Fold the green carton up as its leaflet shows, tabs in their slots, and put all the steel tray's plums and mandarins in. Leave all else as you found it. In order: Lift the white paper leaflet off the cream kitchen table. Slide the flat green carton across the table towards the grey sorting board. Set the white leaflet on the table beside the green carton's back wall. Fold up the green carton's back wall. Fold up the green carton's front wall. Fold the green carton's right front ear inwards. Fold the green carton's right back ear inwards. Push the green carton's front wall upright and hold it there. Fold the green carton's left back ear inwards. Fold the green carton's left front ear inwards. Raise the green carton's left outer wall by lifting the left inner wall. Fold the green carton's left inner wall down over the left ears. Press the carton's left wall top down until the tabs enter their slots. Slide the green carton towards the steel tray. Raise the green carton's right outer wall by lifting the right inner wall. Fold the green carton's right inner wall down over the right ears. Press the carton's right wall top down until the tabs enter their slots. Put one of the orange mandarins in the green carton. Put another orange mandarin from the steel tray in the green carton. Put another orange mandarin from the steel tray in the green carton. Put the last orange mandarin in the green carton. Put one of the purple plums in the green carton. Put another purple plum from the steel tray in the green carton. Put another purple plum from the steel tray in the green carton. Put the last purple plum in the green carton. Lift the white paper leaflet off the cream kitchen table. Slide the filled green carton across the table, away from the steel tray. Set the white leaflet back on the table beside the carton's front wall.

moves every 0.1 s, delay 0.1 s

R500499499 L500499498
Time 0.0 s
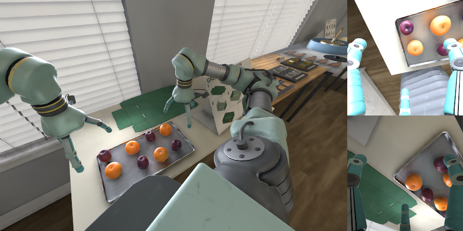C543 R509601363500600500434500425142t500418647i571541647m429541647e577559353 L428586309500600500566500575142t500582647i571459647m429459647e395521247 E452543

hold
hold
R500498498
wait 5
R499498498501498500500t500501500i499500500m501500500 L499499497500498500500
R490494493503487499500t500509500i492496500m508496500 L492499488500486500500
R480489488505473498500t500512500i490494500m510494500 L484500477500473500500
R471485484506463497500t500511500i491494500m509494500 L477501468500463500500
R467483482507459497500t500508499i491495499m509495499e463494517 L474501464500458500500
R466483481507457497500t500506500i491495500m509495500e463486516 L474501462500457500500
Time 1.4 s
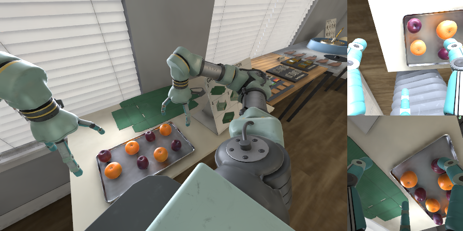C543 R503598360501600505458505409123t500431647i560535647m440535647e567559357 L423587302500600500542500591142t500582647i571459647m429459647e389522239 E452543

R467483482507457497500t500505500i491495500m509495500e463481514 L475501463500456500500
R468483482507457497500t500506500i490494500m510494500e465480513 L475502463500456500500
R468483482507457497500t500507500i490494500m510494500e464481512 L475501463500456500500
R468483482507457497500t500508500i490494500m510494500e465481509 L474502463500456500500
R467483482507457497500t500508500i490494500m510494500e464483508 L474501463500456500500
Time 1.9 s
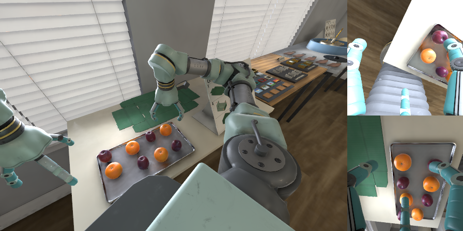C543 R491593354500599514511514402098t500439647i547527647m453527647e557554362 L414588289500600500489500599142t500582647i571459647m429459647e382525227 E452543

R467483482507457498500t500508500i490494500m510494500 L474501463500456500500
R468483482507456498500t500508500i490494500m510494500 L474501463500457500500
R468483482507456501500t500508500i489494500m511494500 L474501463500457500500
R469483482506457503500t500511500i489494500m511494500 L474502463500456500500
R469483482505457505500t500512500i490494500m510494500 L474502463499456500500
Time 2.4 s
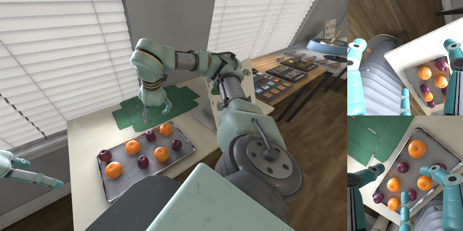C543 R477585347490597522569523432064t500453647i531518647m469518647e543546364 L403588274500600501430500571142t500582647i571459647m429459647e375529207 E452543

R468483483504457506500t500512500i495497500m505497500 L474502463499456500500
R468483483504457507500t500512500i496498500m504498500 L475501463499456500500
R468483483503457507500t500509500i499499500m501499500 L475501463500456500500
R469484483503457507500t500508497i488493495m512493495 L475501463500456500500
R469483484504457508500t500503500i499499500m501499500 L474502463500457500500
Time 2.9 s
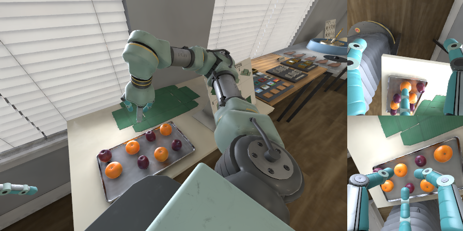C543 R463579340470594515593532484040t500470647i523513647m477513647e538545365 L392589259500600500401500517142t500582647i571459647m429459647e372533189 E452543

R469484484504457508500t500507498i491495497m509495497 L474502463500457500500
R468483485504457508500t500516494i483491491m517491491 L474502464500457500500
R468484485503456507500t500501500i501500500m499500500 L475501464499456500500
R468483485502456507500t500495502i509505503m491505503 L475501464499456500500
R467483485500456507500t500491504 L475501463499456500500
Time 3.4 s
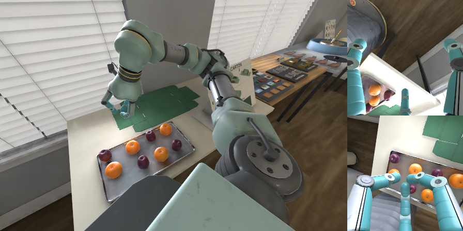C543 R450573333457590497582540540015t500480643i511507642m489507642e532546365 L382590245500600500409501458142t500582647i571459647m429459647e374537173 E452543

R467483485498457507500 L474501464500457500500
R467484485495457506500 L474501463500457500500
R467484485494457506500 L474501464500457500500
R467484485494456506500 L475502463500456500500
R466483485494456506500 L476502466499458500500
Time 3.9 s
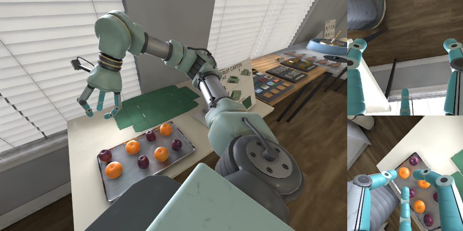C543 R438567327460587470547548574036t500474646i522513646m478513646e522546364 L372591232501600501445501417142t500582647i571459647m429459647e376541161 E452543

R466483485494456506500 L484501475499470500500
R466483485493457505500 L491499486
R466484485493457505500 L498498494500494501500
R466484485493457505500
R468485485494459505500
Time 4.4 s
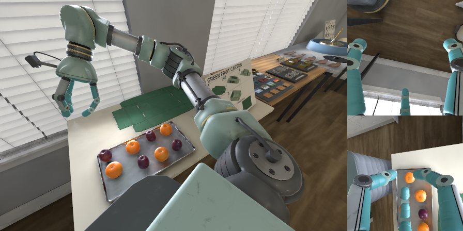C543 R425561321481580444495556582036t500474646i522513646m478513646e501540358 L366592222501600500480500402142t500582647i571459647m429459647e379543154 E452543

R471486486494462505500 L501499500
R477487488495470505500 L501499500500500500500
R486490493497481504500
hold
hold
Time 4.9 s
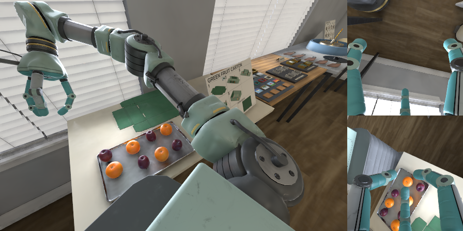C543 R414556315507575434455561565036t500474646i522513646m478513646e478529343 L366592222500600500481500402142t500582647i571459647m429459647e380543154 E452543

hold
hold
hold
hold
R503499498 L502498500
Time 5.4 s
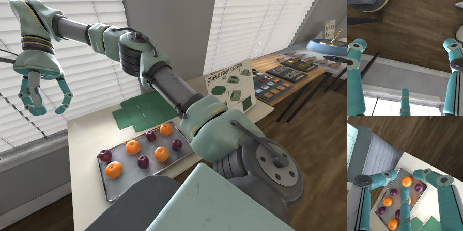C543 R414555315508575435453561564036t500474646i522513646m478513646e477528341 L366592222500600500481500402142t500582647i571459647m429459647e380543154 E452543

R504499498 L503497500
hold
L502497500
R503499499
hold
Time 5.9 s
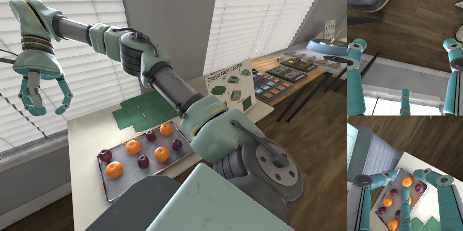C543 R414555315508575435453561564036t500474646i522513646m478513646e477528342 L366592222500600500481500402142t500582647i571459647m429459647e380543154 E452543

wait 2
E512502
E537506
E571512
E604518
E629523
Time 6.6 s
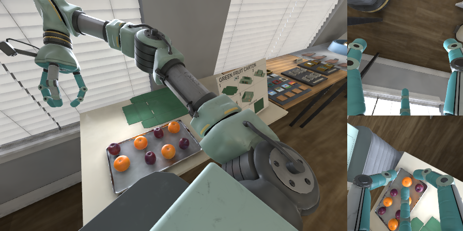C545 R430554329496575434465561571036t500474646i522513646m478513646e497528344 L367591246500600500464500407142t500582647i571459647m429459647e368542176 E462545

E641525
E640525
E626522
E600517
E564511
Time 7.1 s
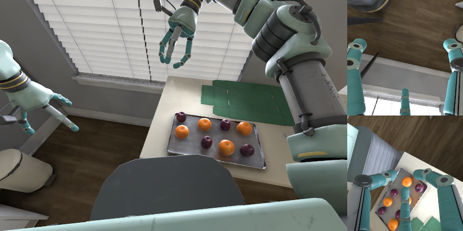C551 R504552353458575450515561578036t500474646i522513646m478513646e566526325 L403589325500600500415500447142t500582647i571459647m429459647e362540268 E499552

hold
hold
hold
hold
hold
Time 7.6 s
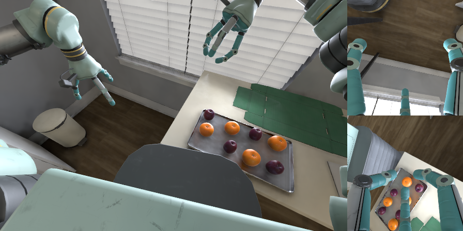C554 R530552350447575460532561573036t500474646i522513646m478513646e585525309 L426588345500600500405500468142t500582647i571459647m429459647e374540299 E512554

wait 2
B499496499
B497487497
B493476494
B490465492
B488455490
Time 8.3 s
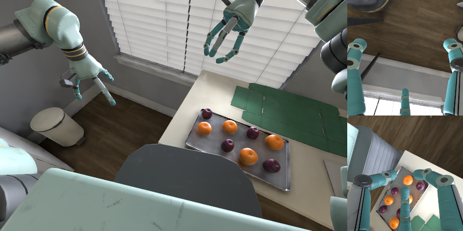C554 R531552350448575460532561573036t500474646i522513646m478513646e590525306 L427589344501600500405501468142t500582647i571459647m429459647e378539297 E512554

B486447488
B484442486
B482438485
B482435485
B482434484
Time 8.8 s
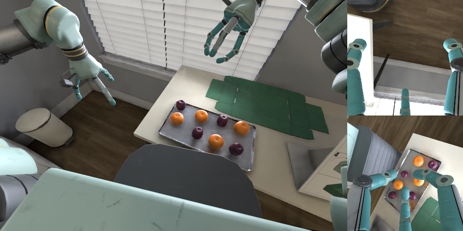C554 R530552350447575460532561573036t500474646i522513646m478513646e589525306 L426588344500600500405500468142t500582647i571459647m429459647e378539297 E512554

B482436485
B483440486
B485445487
B487452488
B489461490
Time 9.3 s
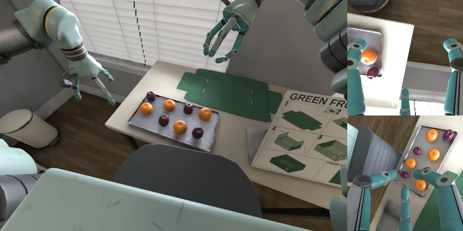C553 R530552350447575460532561573036t500474646i522513646m478513646e584525310 L426588345500600500405500467142t500582647i571459647m429459647e373540299 E512554

B492471493
B495481496
hold
B500493498
B500485496
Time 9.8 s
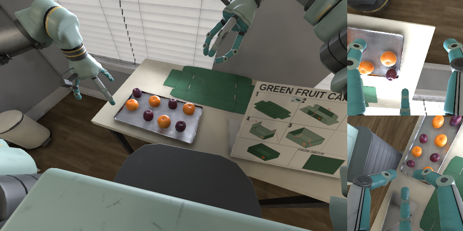C553 R530552350447575460531561573036t500474646i522513646m478513646e583525310 L426588345500600500405500467142t500582647i571459647m429459647e372540299 E512554

B499473494
B498462492
B498452489
B497444487
B497438486
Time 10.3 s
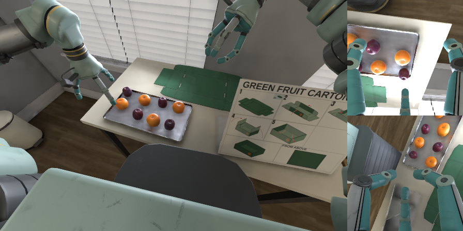C554 R532552350447575460532561573036t500474646i522513646m478513646e587525308 L427588344500600500405500468142t500582647i571459647m429459647e375539299 E512554

B497434486
B497433485
B496433484
B496434485
B497438486
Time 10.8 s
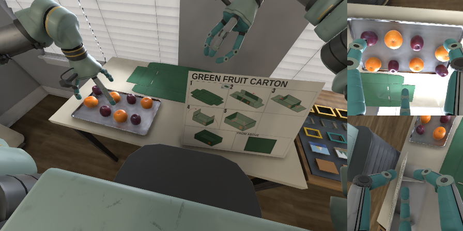C554 R530552350447575460532561573036t500474646i522513646m478513646e585525309 L426588345500600500405500468142t500582647i571459647m429459647e373539299 E512554

B498445487
B498453489
B498461491
B499472494
B499483496
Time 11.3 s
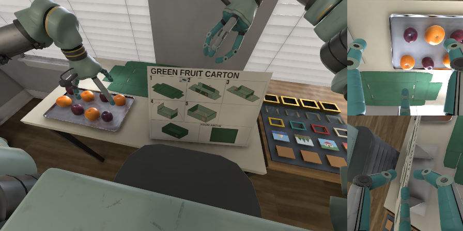C554 R530552350447575460532561573036t500474646i522513646m478513646e585525309 L426588345500600500405500467142t500582647i571459647m429459647e374540299 E512554

hold
hold
hold
hold
hold
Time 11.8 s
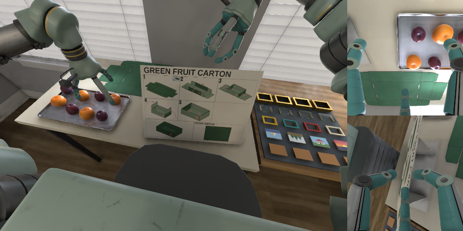C554 R530552350448575460532561573036t500474646i522513646m478513646e585525309 L426589345500600500405500467142t500582647i571459647m429459647e374540299 E512554

hold
hold
hold
hold
R499510500502497502500
